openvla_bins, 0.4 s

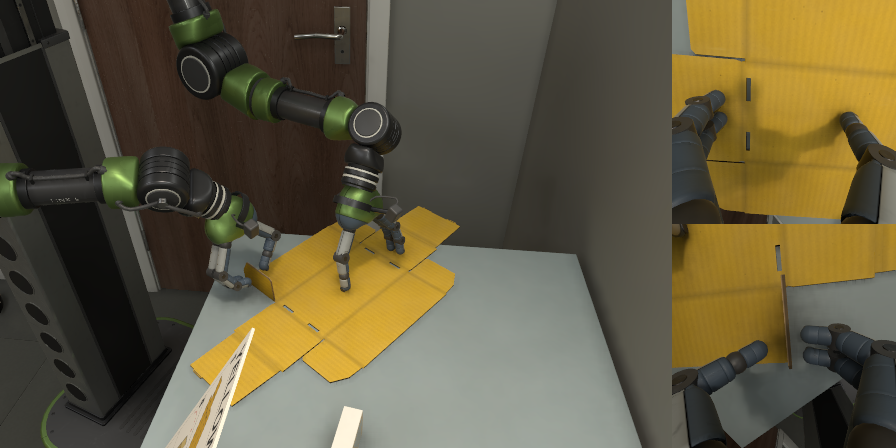R -138 92 930, 30 86 42, -69 49 -53, 30, tips 0 -24 129, 12 23 131, -12 25 131. L 62 69 958, 21 86 46, -70 46 -55, 116, tips 0 67 146, 12 -65 147, -12 -66 146. Base. Camera 1476, -1 -80 -61

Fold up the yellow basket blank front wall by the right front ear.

127 129 128 128 127 128 61 128 128 128 128 128 128 128 128 128 128 128 128 128 128 128 204 128 128 127 128 128 128 128 128 128 128 128 128
